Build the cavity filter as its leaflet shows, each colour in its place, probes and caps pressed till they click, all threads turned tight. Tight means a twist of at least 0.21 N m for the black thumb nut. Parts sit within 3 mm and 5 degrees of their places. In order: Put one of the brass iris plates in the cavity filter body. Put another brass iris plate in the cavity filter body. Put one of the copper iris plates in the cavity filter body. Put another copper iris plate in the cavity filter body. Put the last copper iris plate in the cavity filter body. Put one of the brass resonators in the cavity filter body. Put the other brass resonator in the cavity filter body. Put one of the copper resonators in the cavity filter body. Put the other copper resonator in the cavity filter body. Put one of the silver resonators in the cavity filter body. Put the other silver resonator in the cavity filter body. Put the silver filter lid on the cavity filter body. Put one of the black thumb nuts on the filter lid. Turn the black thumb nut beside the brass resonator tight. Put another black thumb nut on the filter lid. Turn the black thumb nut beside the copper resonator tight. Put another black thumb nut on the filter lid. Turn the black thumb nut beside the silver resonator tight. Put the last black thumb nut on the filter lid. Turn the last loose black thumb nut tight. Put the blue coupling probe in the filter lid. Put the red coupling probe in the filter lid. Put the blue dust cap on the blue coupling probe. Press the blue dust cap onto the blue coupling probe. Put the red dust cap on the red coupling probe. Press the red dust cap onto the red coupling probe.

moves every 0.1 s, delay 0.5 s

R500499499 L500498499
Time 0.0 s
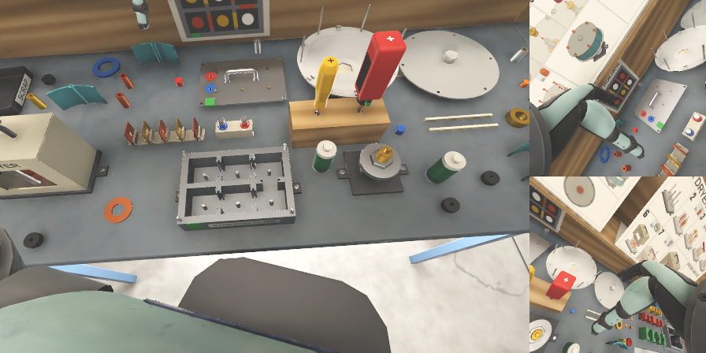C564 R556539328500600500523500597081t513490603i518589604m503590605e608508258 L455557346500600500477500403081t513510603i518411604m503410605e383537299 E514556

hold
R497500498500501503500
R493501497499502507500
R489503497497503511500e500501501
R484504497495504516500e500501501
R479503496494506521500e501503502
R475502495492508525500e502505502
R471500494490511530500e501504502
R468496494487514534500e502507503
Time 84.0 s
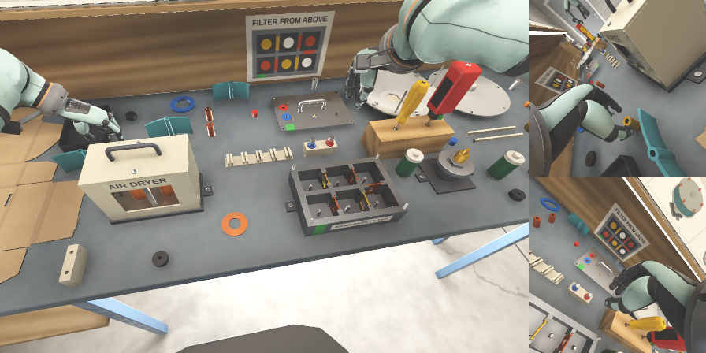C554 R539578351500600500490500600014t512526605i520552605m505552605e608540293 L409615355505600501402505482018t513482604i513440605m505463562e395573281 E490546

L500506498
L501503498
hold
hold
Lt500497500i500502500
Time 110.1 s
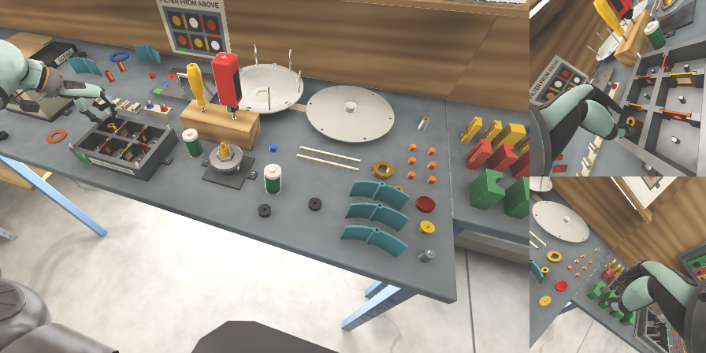C553 R587570305500600500538500593014t512526605i520552605m505552605e625534224 L386610379503600500419503441013t512478604i513443606m506463562e381565296 E518546

Rt500499500i500502501
Rt500491501i499511502m499494495
Rt500479501i498524502m499485480
Rt500469499i495531499m499485467
Rt501471498i496527497m501490467
Ri495515496m501499478
Rm501500489
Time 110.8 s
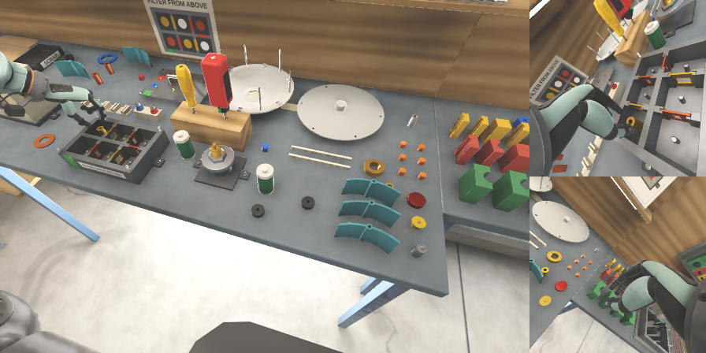C553 R586570307500600500536500593015t512526605i520553605m505552605e625534227 L384611377503600500420502440013t512478604i513443606m506463562e380565294 E517546

Rt500497499m500500495
Ri499501500
Rm500500499
hold
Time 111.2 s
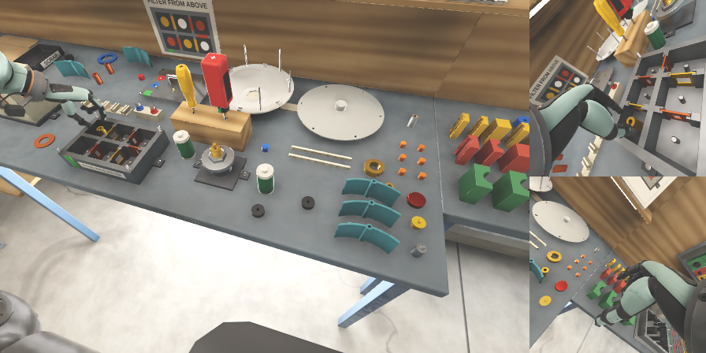C553 R586570307500600500536500593053t512495605i516586605m505536570e625534227 L384611377503600500420502440013t512478604i513443606m506463562e380565294 E517546

hold
R494507503500494500500t500510501i500495501 L501486499
R488515508500487500500t500516501i500489501 L501474499500500502500
R486518510500484500500t500515501i500489501 L501475498
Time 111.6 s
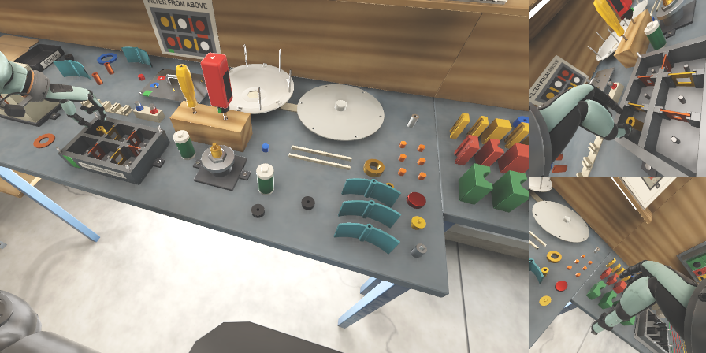C553 R586570307500600500536500593061t513490603i513589604m505536563e625534227 L384611377503600500420502440013t512478604i513443606m506463562e380565294 E517546

R486518511500483500500t500512500i500488500 L501481498500500502500
R486518512501483500500t500512500i500487500 L501489499
R486517513501483501500t500513500i500487500
R486516513500484501500t500506500i500488500 L500498498
